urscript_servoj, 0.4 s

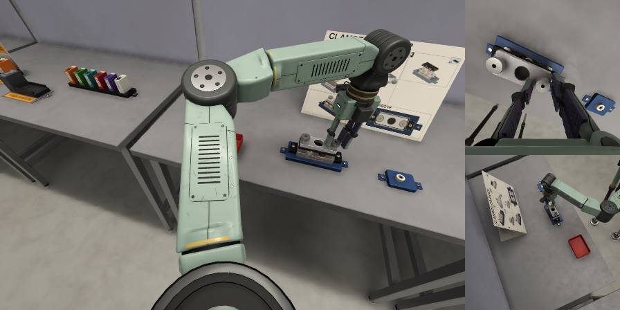R joints -5 108 86 88 72 95 -85, 637 -358 91, 0 0 -100, 0 -100 0, 34. Torso joints 618. Camera 235 -8 497, 68 -7 -73, -11 -99 0
servoj([-0.0875, 1.8786, 1.4989, 1.5403, 1.2630, 1.6511, -1.4774])
rq_move(183)
set_torso([0.618])

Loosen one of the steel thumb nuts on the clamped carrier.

servoj([-0.0812, 1.8212, 1.4402, 1.5403, 1.3215, 1.7071, -0.5939])
